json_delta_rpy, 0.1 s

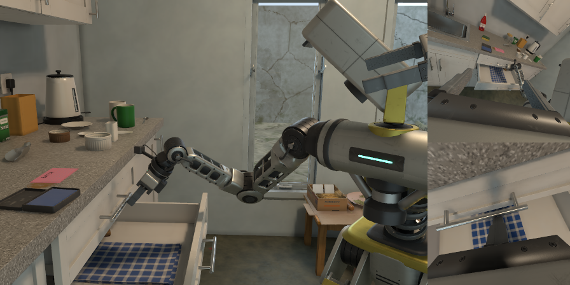R 340 -616 182, 44 -47 -77, -73 -68 0, 0. L 297 66 585, 34 -88 -32, -87 -42 24, 110. Camera 896 352 613, -66 -72 -22, -74 67 1

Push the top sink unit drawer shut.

{"right": {"position": {"x": 5.7, "y": -5.3, "z": 0.0}, "rotation": {"roll": -0.2, "pitch": -0.1, "yaw": -1.2}}}
